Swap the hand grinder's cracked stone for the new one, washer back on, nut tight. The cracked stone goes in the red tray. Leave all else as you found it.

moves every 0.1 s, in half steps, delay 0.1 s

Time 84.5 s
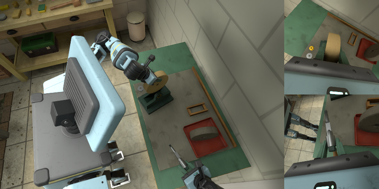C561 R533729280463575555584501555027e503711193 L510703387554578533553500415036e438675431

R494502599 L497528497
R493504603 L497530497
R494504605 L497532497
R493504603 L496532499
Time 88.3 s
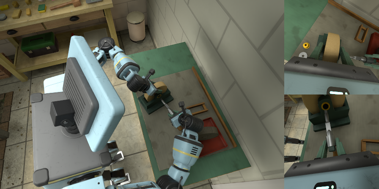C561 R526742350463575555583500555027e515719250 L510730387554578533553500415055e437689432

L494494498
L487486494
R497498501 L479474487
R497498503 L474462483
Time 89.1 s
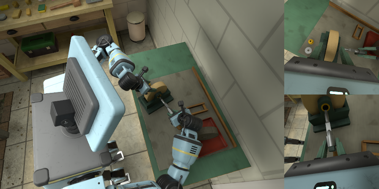C561 R525742352463575556584501554027e515719251 L500717383554578533553499415055e437683433

R490498518 L452480539e436488530
R487498521 L450496558499500502500e413496535
R485498522 L454514567496502507500
R487498521 L459528564494504513500
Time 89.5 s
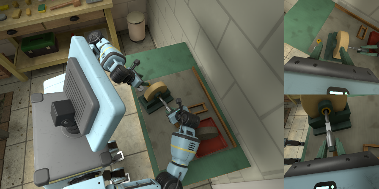C561 R522742356463575556584501554027e515719254 L490714392553578533553500415055e424681439

R489498522 L468542555492506518500
R486498523 L476552543488508524500
R486500523 L483558528487510527500
R487500521 L488560517486512531500
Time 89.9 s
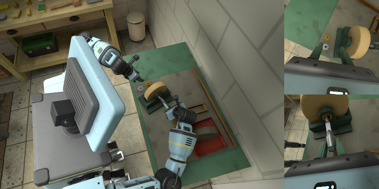C561 R519742361464575556584500554027e514719258 L483724404542588524548501412055e405685443

R488498519 L493560510486512531500
R491498516 L495560509486510531500
R492498512 L496560507486510531500e520508498
R496498507 L496562507486510529500
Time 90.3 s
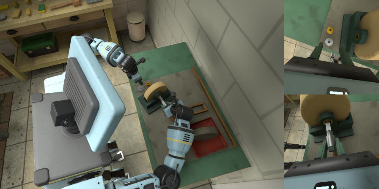C561 R517742365464575556584500554027e513719261 L481738406521597511540501408055e405689443

L496562505488510525500
L496564505491508522500
L497558503493506515500
L497548501495502509500
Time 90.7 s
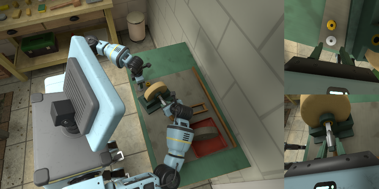C561 R516742365464575556584500554027e513719262 L481752407503600501534500406055e410692442

L497532501
L500518500
L500508500
hold
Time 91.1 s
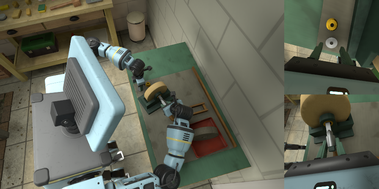C561 R516742365464575556584500554027e513719262 L480758407501600500533499406055e411695442

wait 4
R500500500 L502500501
hold
hold
hold
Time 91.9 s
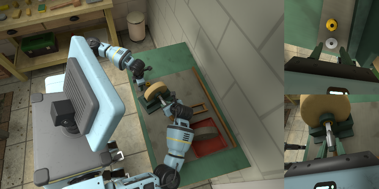C561 R516742365463575556584500554027e513719262 L481758407501600500533500406055e412695442

R499498504 L500502500
R496498507 L500506500
R493498508 L500510500
R493498508 L500510500
R493498510 L500508500
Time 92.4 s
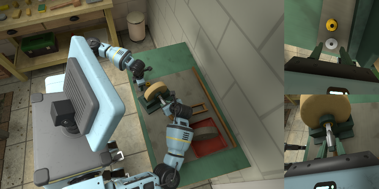C561 R516742366464575556584500554027e513719263 L481759407501600500533500406055e412695442

R494498511 L501508498
R495498509 L501510498
R495498509 L500510500
R493498508 L500510500
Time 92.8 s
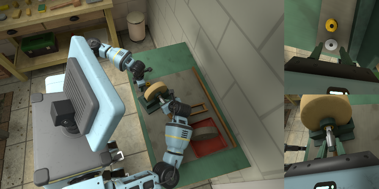C561 R514742369464575556584500554027e512718265 L481761407501600500533500406055e412696441

R493498508 L500510500
R493500510 L500510500
R492498512 L500510500
R491500514 L499510502
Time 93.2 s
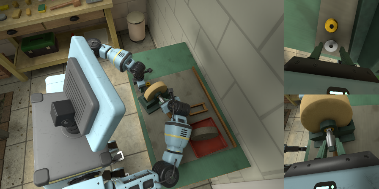C561 R513742370463575556584501554027e512718267 L481764407501600500533500406055e412697441

R493498510 L499508502
R493500508 L500506500
R492500512
R492500512
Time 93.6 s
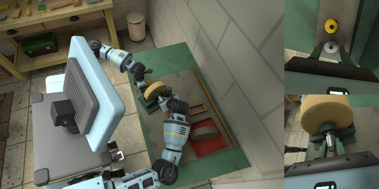C561 R512742372464575556584500554027e511718268 L481765407501600500533500406055e412698441

R492500512
R492500512
R492500512
R492500512
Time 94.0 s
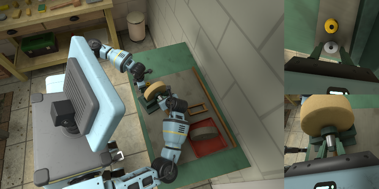C561 R511742374464575555584500555027e511717270 L481765407501600500533500406055e412698441

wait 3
R493500508
L499502504
hold
hold
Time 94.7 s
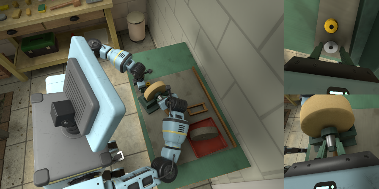C561 R511742375464575555584500555027e511717271 L481765407501600500533500406055e412698441

L497502501500502500484
hold
hold
L499500502
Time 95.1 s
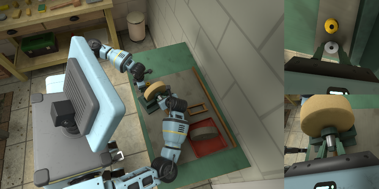C561 R511742375464575555584500555027e511717271 L481766407501600500532500405043e412698441

hold
L499496502
L499490502496498499500
R494500506 L502480501490498497500
R496500505 L504474499483498493500
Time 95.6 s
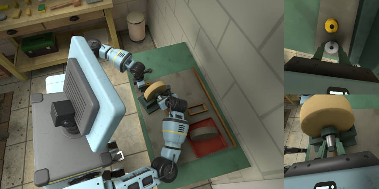C561 R511742375464575555584500555027e511717271 L481764407501600498533498406043e412697441

R497500503 L506470495473496487500
R497500501 L506470494464496482500
L509472492458496480500
L511474493454494479500
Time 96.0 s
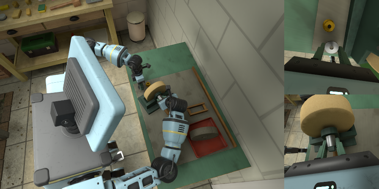C561 R511742375464575555584500555027e511717271 L482758406512596476534474410043e404696443

L511476493452494479500
L511478493453494477500
R498500499 L511478491453494477500
L511478491451494476500
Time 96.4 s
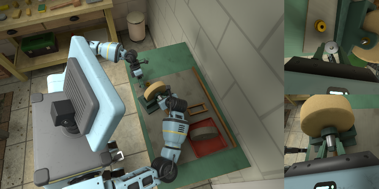C561 R511742375464575555584500555027e511717271 L485752405529579446530439427043e394696443

L509478492450494478500e482502498
L509476492452494479500
L511476491453492477500
L511478491453492477500
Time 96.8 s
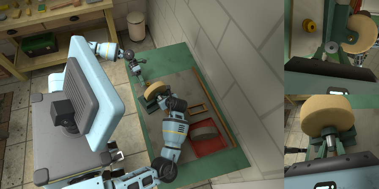C561 R511742375464575555584500555027e511717270 L487748403543549424520413455043e390697443

L512476489454494479500
L512474487454496479500
L512474487460496481500
L512476487471496485500
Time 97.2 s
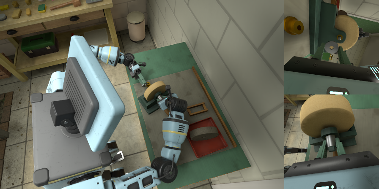C561 R511742375464575555584500555027e511717270 L490743401552513416506401488043e391703442

L511482487482496490500
L507490490489498494500
L504494493
hold
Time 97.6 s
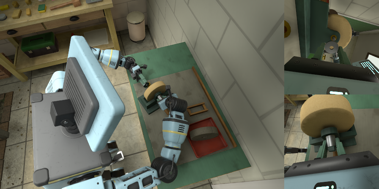C561 R511742375464575555584500555027e511717270 L492740399554499416500400500043e392707441

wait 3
L498498499
L499498497
hold
hold
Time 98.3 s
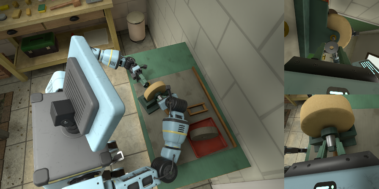C561 R511742375464575555584500555027e511717270 L492739399554500416500400500043e392707441

hold
L502500501
L506500502
L510498501
L510498501
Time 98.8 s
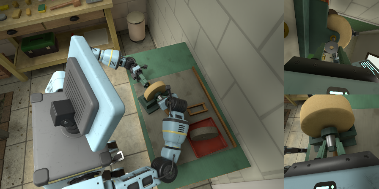C561 R511742375464575555584500555027e511717270 L493739399554500416500400500043e393707441

L510498503
L510498503
L510498501
L510500501
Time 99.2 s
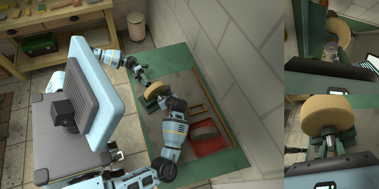C561 R511742375464575555584500555027e511717270 L495739399554500416500400500043e395708441

L510500501
L509500499
L508500496
L506500494
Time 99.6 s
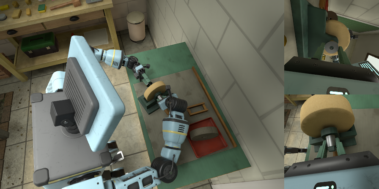C561 R511742375464575555584500555027e511717270 L497739399554500416500400500043e397709440

L507498492
L505498491
L505500491
L505500491
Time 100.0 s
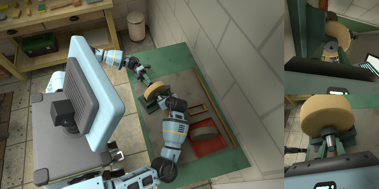C561 R511742375464575555584500555027e511717270 L499739398554500416500400500043e398709440

L505500491
L505498491
L505498491
L503500490
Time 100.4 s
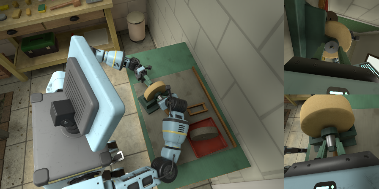C561 R511742375464575555584500555027e511717270 L500739396555500416500400500043e399710440

L503500490
L505500491
L504500493
R500498500500500500500 L500500500
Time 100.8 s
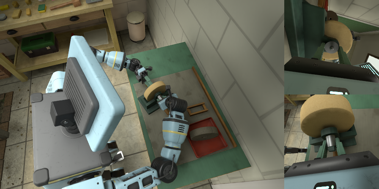C561 R511742375464575555584500555027e511717270 L501739394554500416500400500043e400711440

hold
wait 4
L500500500500500500510
hold
hold
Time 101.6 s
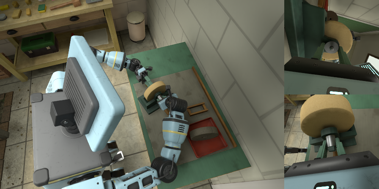C561 R511742375464575555584500555027e511717270 L501739394554500416500400500050e400711440

hold
hold
L497500503
L493500508
L488500519503500503500
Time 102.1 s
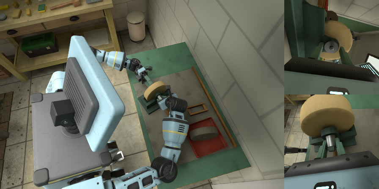C561 R511742375464575555584500555027e511717271 L501739394554500416500400500053e400711440

L485502527507500504500
L484504531517502507500
L481506532525504512500
L485508529534506517500
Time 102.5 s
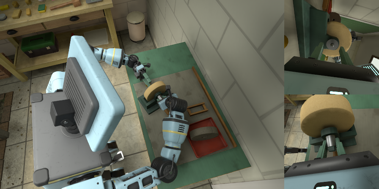C561 R511742375464575555584500555027e511717270 L498740400554510416504400491053e397707441

L490510524542506520500
L495512522548506521500
L496512520549506524500
L497510516549506524500
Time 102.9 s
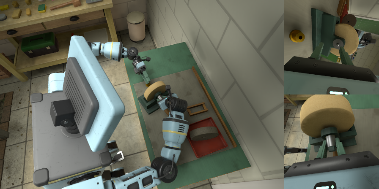C561 R511742375464575555584500555027e511717271 L496742406546544422518410460053e396700442

L497512516547506523500
L496512518549506524500
L496510518549506524500
L497510516550506522500
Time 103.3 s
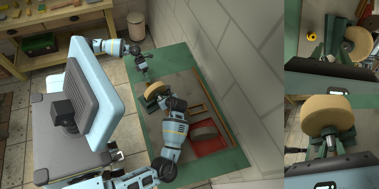C561 R511742375464575555584500555027e511717271 L495744409532575442530435431053e400695443

L497512516548508521500e545478497
L498514518547506523500
L498514518545506523500
L498518514542506520500
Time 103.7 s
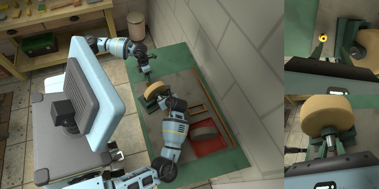C561 R511742375464575555584500555027e511717271 L494747413514595472535469412053e409691442

L498526514537504516500
L498532512529504514500
L498534508520504510500
L497530503513502506500
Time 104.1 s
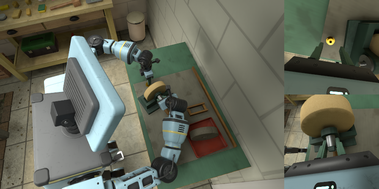C561 R511742375464575555584500555027e511717271 L494753415502600497533496406053e419690440

L500522500
L500512500
hold
hold
